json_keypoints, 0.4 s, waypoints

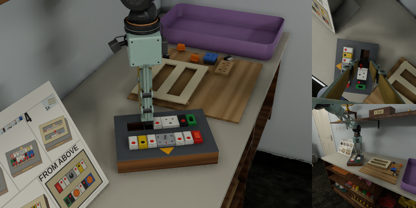R 1035 87 109, 0 -1 -100, 52 -85 0, 45. Base. Camera 614 936 758, 35 -75 -56, -91 -41 -1
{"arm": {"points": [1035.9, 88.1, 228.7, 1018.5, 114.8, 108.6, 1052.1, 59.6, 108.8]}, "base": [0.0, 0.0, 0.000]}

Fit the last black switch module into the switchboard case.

{"arm": {"points": [1035.9, 88.1, 221.3, 1020.8, 111.1, 101.2, 1049.9, 63.4, 101.4]}, "base": [0.0, 0.6, 0.000]}
